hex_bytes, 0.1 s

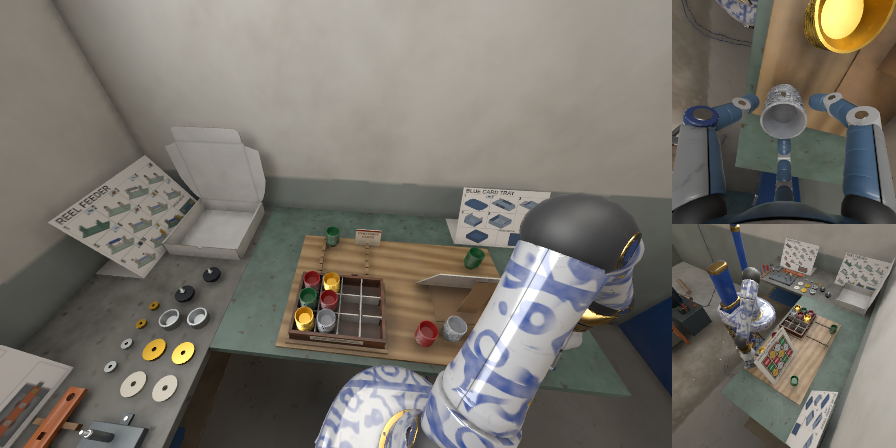R 511 664 243, -1 100 0, 32 0 95, 64, tips 0 -40 147, 35 20 147, -35 20 146. Base. Camera 1566, 0 68 73, 100 0 0

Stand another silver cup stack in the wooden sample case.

8027FC80C800800800A168007EE80082480B8007DD80B800800800800
